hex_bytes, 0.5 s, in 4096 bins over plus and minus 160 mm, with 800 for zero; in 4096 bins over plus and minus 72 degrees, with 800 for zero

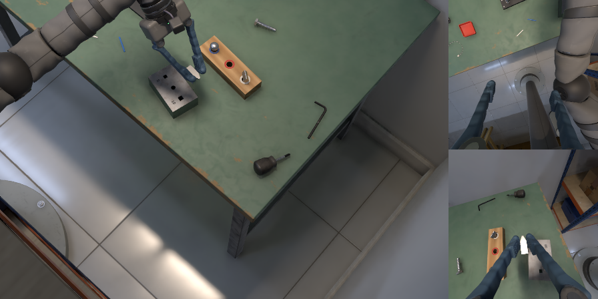R -33 1179 652, 43 79 -43, -74 3 -68, 14. L -458 1001 714, 0 100 0, 33 0 -94, 124. Camera 1304, 3 93 37, 100 -3 0

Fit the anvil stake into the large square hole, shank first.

77A95B8BC7A980B877FFF7FF800800800800800000
